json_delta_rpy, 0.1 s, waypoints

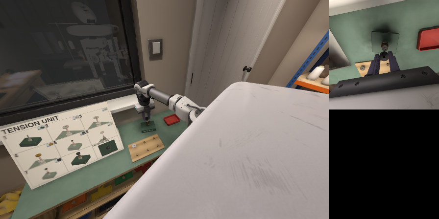R 661 -397 111, 0 0 -100, -32 -95 0, 24. Base. Camera 226 -66 609, 50 -60 -62, -76 -64 0

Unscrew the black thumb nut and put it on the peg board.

{"arm": {"position": {"x": -46.3, "y": 39.4, "z": 0.0}, "rotation": {"roll": 0.2, "pitch": 0.2, "yaw": -9.7}, "grip": 0.17}, "base": {"forward": -0.4, "left": 0.5, "turn_left": 0.0}}
